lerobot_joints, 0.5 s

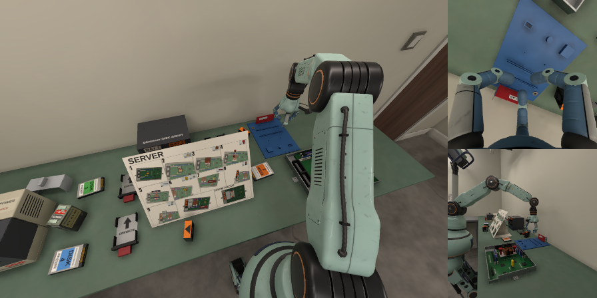R joints 25 46 67 2 61 -116, 563 -269 113, 0 -1 -100, 0 100 -1, 29, tips 0 -23 132, 20 12 132, -19 11 133. Torso joints 300. Base. Camera 43 190 695, 59 -17 -79, -27 -96 0
{"j1.pos": 25.1, "j2.pos": 46.3, "j3.pos": 67.2, "j4.pos": 2.4, "j5.pos": 60.7, "j6.pos": -116.3, "grip.pos": 21, "thumb_x.pos": 0.0, "thumb_y.pos": -22.6, "thumb_z.pos": 132.5, "index_x.pos": 19.7, "index_y.pos": 11.6, "index_z.pos": 132.4, "middle_x.pos": -19.4, "middle_y.pos": 11.2, "middle_z.pos": 132.6, "t1.pos": 300.0, "forward.pos": 0.0, "left.pos": 0.0, "turn_left.pos": 0.0}

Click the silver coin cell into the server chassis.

{"j1.pos": 18.8, "j2.pos": 50.7, "j3.pos": 58.4, "j4.pos": 1.7, "j5.pos": 64.8, "j6.pos": -109.7, "grip.pos": 21, "thumb_x.pos": 0.0, "thumb_y.pos": -22.6, "thumb_z.pos": 133.1, "index_x.pos": 19.8, "index_y.pos": 11.3, "index_z.pos": 131.8, "middle_x.pos": -19.1, "middle_y.pos": 11.6, "middle_z.pos": 132.9, "t1.pos": 300.0, "forward.pos": 0.0, "left.pos": 0.2, "turn_left.pos": 0.0}
